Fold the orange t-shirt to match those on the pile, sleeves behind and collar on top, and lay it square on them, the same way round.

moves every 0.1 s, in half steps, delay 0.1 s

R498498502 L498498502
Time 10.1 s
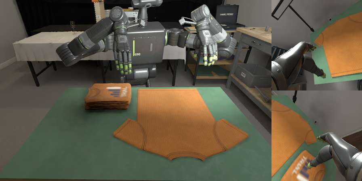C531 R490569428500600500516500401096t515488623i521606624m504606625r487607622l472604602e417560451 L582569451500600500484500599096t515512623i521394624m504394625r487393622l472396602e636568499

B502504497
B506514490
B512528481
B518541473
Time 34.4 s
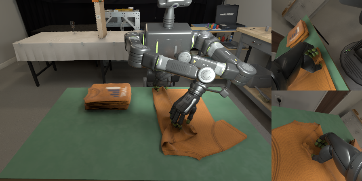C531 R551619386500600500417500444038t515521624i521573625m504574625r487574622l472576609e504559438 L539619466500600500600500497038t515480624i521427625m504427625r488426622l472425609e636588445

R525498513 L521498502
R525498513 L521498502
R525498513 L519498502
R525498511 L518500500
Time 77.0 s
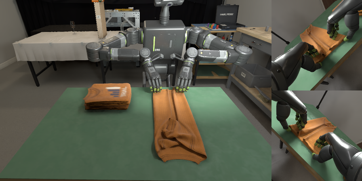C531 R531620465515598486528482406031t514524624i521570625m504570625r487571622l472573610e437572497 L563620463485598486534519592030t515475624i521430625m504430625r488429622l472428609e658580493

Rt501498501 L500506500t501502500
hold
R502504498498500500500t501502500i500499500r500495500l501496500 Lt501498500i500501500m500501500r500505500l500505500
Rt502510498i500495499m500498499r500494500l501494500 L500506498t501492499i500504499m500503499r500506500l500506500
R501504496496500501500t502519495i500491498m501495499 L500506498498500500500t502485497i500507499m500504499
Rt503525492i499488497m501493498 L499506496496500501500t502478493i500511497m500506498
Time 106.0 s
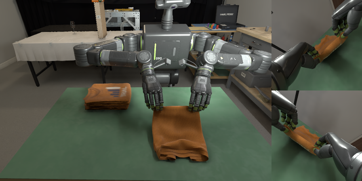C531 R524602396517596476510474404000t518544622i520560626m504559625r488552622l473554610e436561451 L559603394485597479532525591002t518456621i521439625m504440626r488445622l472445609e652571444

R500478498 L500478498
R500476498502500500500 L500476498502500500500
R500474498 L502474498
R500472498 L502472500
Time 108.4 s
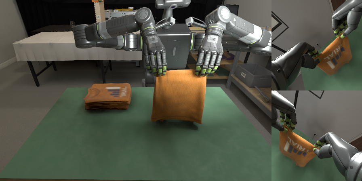C531 R525561399518597484508482402000t518544622i520560626m504559625r488552622l473554610e440540452 L560561397483598488533517593002t518457621i521439625m503440625r488445622l472445609e648549442

R504468518502502500500 L502468520502500500500
R502468520500502498500 L502468520
R503470522 L503470522
R501470526 L503472524500502500500
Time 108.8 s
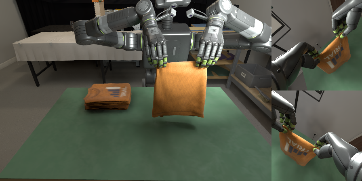C531 R525554402519597484507483402000t518544622i520560626m504559625r488552622l473554610e441536453 L561554401483598489534516593002t518457621i521439625m503440625r488445622l472445609e648545443

R501472526 L503472526
R501476526 L503474526
R501478526 L501478526
R501478526500502498500 L501480526
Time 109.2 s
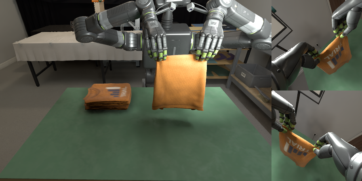C531 R526549407519597484507483402000t518544622i520560626m504559625r488552622l473554610e441533454 L562549406483598489534517592002t518457621i521439625m503440625r488445622l472445609e648542444

R501480526 L501482526
R501482526 L501482526500502500500
R503484524 L503484524
R503486522 L503486522
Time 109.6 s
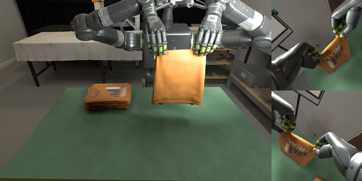C531 R526546412520597484506482402000t518544622i520560626m504559625r488552622l473554610e441530456 L562546411483598489535517592002t518457621i521439625m503440625r488445622l472445609e649540445

R502488520 L502486520
R500490518 L500488518
R501492512 L501492512
hold
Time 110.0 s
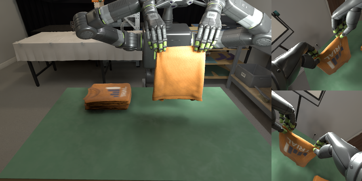C531 R526544416520597484506482402000t518544622i520560626m504559625r488552622l473554610e441528456 L562544415483598489535517592002t518457621i521439625m503440625r488445622l472445609e649538446

L500498502
hold
hold
hold
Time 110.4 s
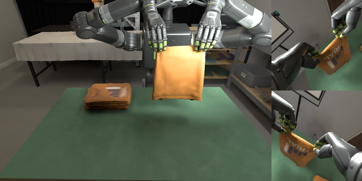C531 R527544416520597484506483402000t518544622i520560626m504559625r488552622l473554610e441528456 L562544415483598489535516592002t518457621i521439625m503440625r488445622l472445609e649538446

hold
R498498502
hold
hold
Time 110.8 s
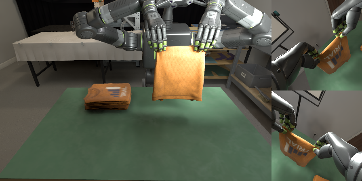C531 R526544416520597484506483402000t518544622i520560626m504559625r488552622l473554610e441528456 L562544415483598489535516592002t518457621i521439625m503440625r488445622l472445609e649538446

hold
hold
B500498500
B498494500
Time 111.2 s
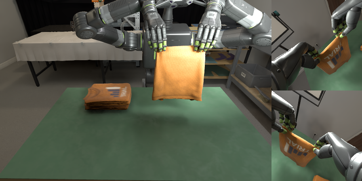C531 R526544416520597484506483402000t518544622i520560626m504559625r488552622l473554610e441528456 L562544415483598489535516592002t518457621i521439625m503440625r488445622l472445609e649538446

B496487501
R495498505500500498500 B494480501
B492473501
B490467501
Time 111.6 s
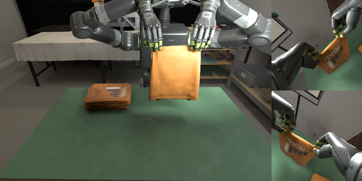C531 R521544418520597484506483402000t518544622i520560626m504559625r488552622l473554610e436528458 L557544417483598489535516592002t518457621i521439625m503440625r488445622l472445609e644538448

B489461501
B487456502
B485450502
B484446502
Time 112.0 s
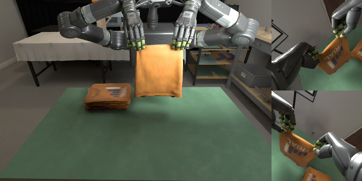C531 R504544424520597484507483402000t518544622i520560626m504559625r488552622l473554610e420528463 L539544423483598489534516592002t518457621i521439625m503440625r488445622l472445609e628538453

B483441502
B482438502
B482436502
B481434503
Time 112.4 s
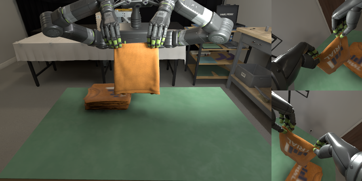C531 R478544432520597484507483402000t518544622i520560626m504559625r488552622l473554610e395528470 L514544431483598489534516593002t518457621i521439625m503440625r488445622l472445609e603538462

B480431503
B480430503
B480431502
B480431503
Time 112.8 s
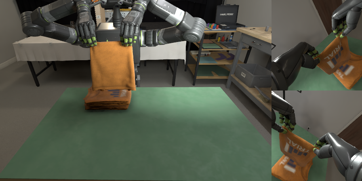C531 R449544441521597484508483402000t518544622i520560626m504559625r488552622l473554610e367528478 L485544440483598489533516593002t518457621i521439625m503440625r488445622l472445609e575538472

B480433503
B480434503
B481437502
B483440502
